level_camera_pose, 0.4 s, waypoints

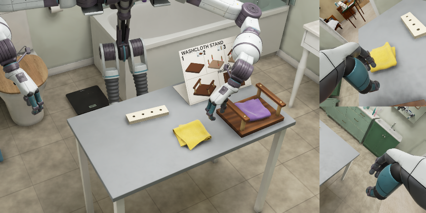R -504 1102 1310, 1 100 1, 66 0 -75, 41, tips 21 28 153, 34 89 154, 9 88 154. L 313 1305 1523, 3 100 3, 78 -4 62, 46, tips 21 -25 153, 34 -91 155, 9 -91 154. Base. Camera 2221, 2 64 77, 100 -2 0
R374775578501600501566500425041t500500500i500500500m500500500 L578826631503600503578496562046t500500500i500500500m500500500 B500500500

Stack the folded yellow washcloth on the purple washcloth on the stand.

R374776577t500501500 L566838627500600501588499548046
